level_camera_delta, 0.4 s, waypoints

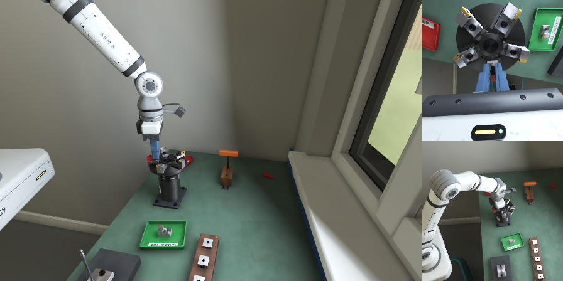R -173 329 579, -1 100 0, 13 0 -99, 9. Base. Camera 514, 1 43 90, 100 -2 0

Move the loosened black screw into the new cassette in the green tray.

R506463481500500500492 B500500500
